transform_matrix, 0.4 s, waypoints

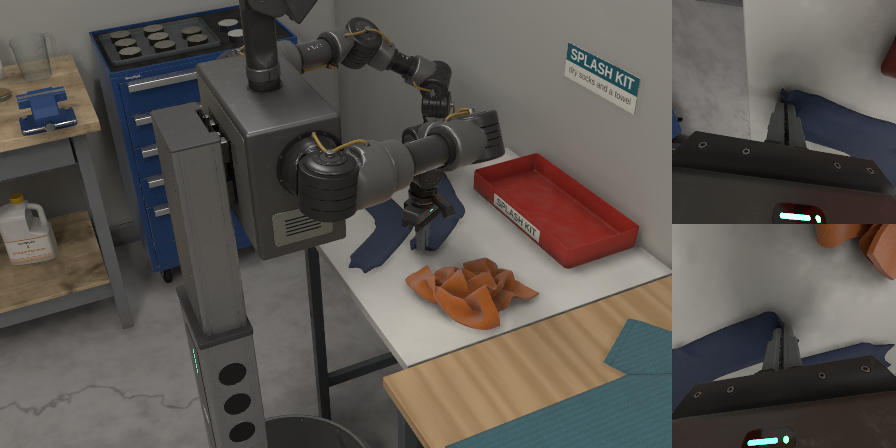R 426 63 861, 0 0 -100, -87 -49 0, 2. L 624 363 860, 0 0 -100, -11 -99 0, 3. Base. Camera -326 -1337 1990, 29 78 -56, 92 -38 -5
right matrix: 0.492 -0.871 0.004 0.426 -0.871 -0.492 0.002 0.063 0.000 -0.004 -1.000 0.861; gripper: 0.002
left matrix: 0.994 -0.105 0.003 0.624 -0.105 -0.994 -0.004 0.363 0.003 0.003 -1.000 0.860; gripper: 0.003
base: 0.000 0.000 0.000

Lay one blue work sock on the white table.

right matrix: 0.531 -0.847 -0.004 0.384 -0.847 -0.531 0.004 0.059 -0.006 0.001 -1.000 0.953; gripper: 0.000
left matrix: 0.998 -0.058 -0.001 0.555 -0.058 -0.998 -0.002 0.353 -0.001 0.002 -1.000 0.952; gripper: 0.000
